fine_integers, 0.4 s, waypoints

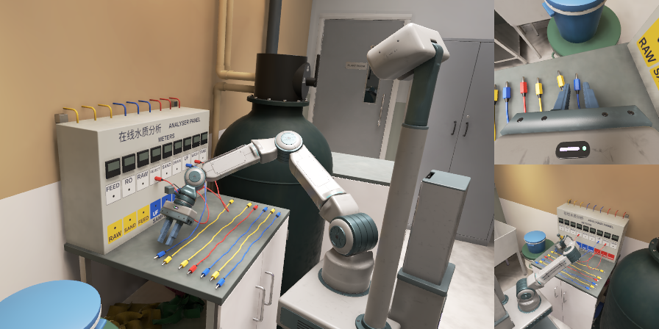R 553 301 49, -7 63 -77, 99 12 0, 25. Base. Camera -225 942 605, 57 -77 -28, -79 -61 7
55263,30144,4914,-16954,-19191,-6116,2480,0,0,0

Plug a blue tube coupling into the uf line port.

55122,31587,1643,-16971,-19183,-6130,2480,-4,0,0
